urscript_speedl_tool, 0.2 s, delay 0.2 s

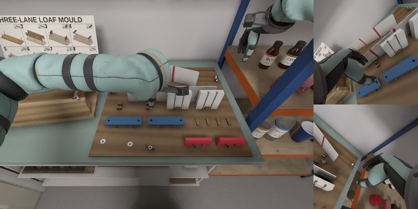R 273 236 411, 0 100 0, 18 0 98, 36, tips 12 15 104, 18 64 105, 3 64 105. L -22 331 302, 0 100 2, 14 2 -99, 47, tips 12 -9 104, 18 -69 105, 4 -69 105. Base. Head 0 40. Camera 468, 0 76 65, 100 0 0

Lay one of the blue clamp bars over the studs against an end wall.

speedl(in_tool([-0.002, 0.001, 0.001, 0.00, 0.00, 0.00]), a=5) # right
rq_move(140) # right
set_thumb([0.000, 0.000, 0.000]) # right
set_index([0.000, 0.000, 0.000]) # right
set_middle([0.000, 0.000, 0.000]) # right
speedl(in_tool([0.035, 0.006, 0.199, -0.01, -0.01, 0.07]), a=5) # left
rq_move(105) # left
set_thumb([0.000, 0.000, 0.000]) # left
set_index([0.000, 0.000, 0.000]) # left
set_middle([0.000, 0.000, 0.000]) # left
set_base([0.000, 0.000, 0.00])
set_head([0.00, 0.00])
